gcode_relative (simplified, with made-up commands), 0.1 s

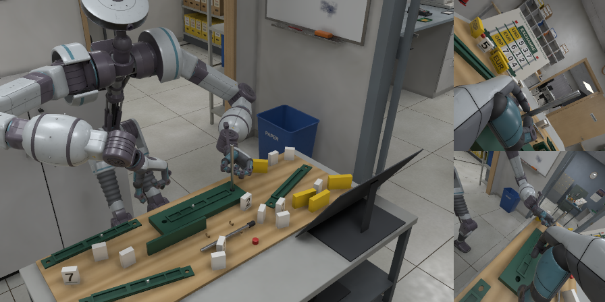R 626 -172 159, 0 -1 -100, -18 98 -1, 40, tips 22 14 151, 24 94 139, 8 54 93. L 638 136 114, 47 -88 -2, -87 -47 12, 2, tips 24 -43 133, 27 -76 135, 9 -55 79. Base. Camera 1683 -665 988, -69 52 -51, 60 80 0

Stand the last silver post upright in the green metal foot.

T1 G91 G1 X9.7 Y8.1 Z-3.5 A-0.2 B-0.1 C3.6 S28.3
T1 M100 (thumb) 1.0 2.8 -4.4
T1 M100 (index) 0.6 -3.6 0.4
T2 G91 G1 X-3.6 Y6.5 Z2.8 A1.6 B0.6 C-1.3 S8.5
T2 M100 (middle) 0.0 -0.3 1.9
